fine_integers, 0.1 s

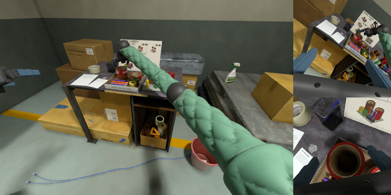R 1137 67 134, 59 22 -78, 34 -94 0, 110. L 603 386 288, 90 -21 -38, -8 -94 33, 110. Base. Camera 148 -8 486, 80 -12 -59, -14 -99 1
113678,6652,13366,-28133,-5009,-9961,10998,60282,38636,28783,23627,1562,15246,11000,0,0,0

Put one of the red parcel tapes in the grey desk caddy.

113694,6557,10760,-28143,-5006,-9946,10998,60296,38624,28774,23639,1550,15254,11000,1,-4,-6
